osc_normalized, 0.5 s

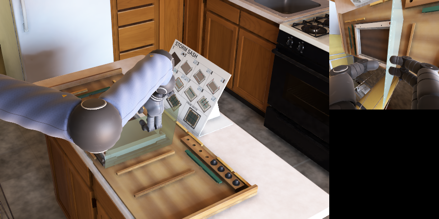R 660 -343 222, 2 55 -83, -4 -83 -55, 24, tips 0 -24 158, 15 22 160, -15 22 160. Base. Camera -61 -1521 1150, 48 69 -54, 82 -57 1

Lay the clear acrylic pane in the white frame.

[0.006, 0.103, -0.040, -0.538, 0.021, -0.004, 0.69, 0.000, 0.000, 0.000, 0.000, 0.000, 0.000, 0.000, 0.000, 0.000, 0.000, 0.000, 0.000]
